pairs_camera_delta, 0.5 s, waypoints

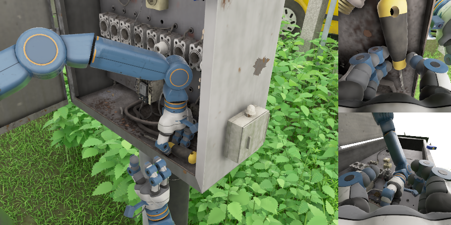R -63 134 781, -23 -94 -26, 68 4 -73, 52, tips 0 -38 116, 15 36 117, -15 36 117. L 16 88 877, -1 87 50, -72 34 -60, 25, tips 0 30 116, 15 -18 118, -15 -16 118. Camera 543, 1 -86 -50

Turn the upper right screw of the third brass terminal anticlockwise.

R: position x=+0 y=+0 z=+0 grip=-1 thumb thumb_x=+0 thumb_y=+0 thumb_z=+0 index index_x=+0 index_y=+0 index_z=+0 middle middle_x=+0 middle_y=+0 middle_z=+0 | L: position x=-1 y=+2 z=+1 rotation rx=+0.0 ry=+0.0 rz=+0.1 grip=-18 thumb thumb_x=+0 thumb_y=-13 thumb_z=-5 index index_x=+0 index_y=+11 index_z=-6 middle middle_x=+0 middle_y=+16 middle_z=-6
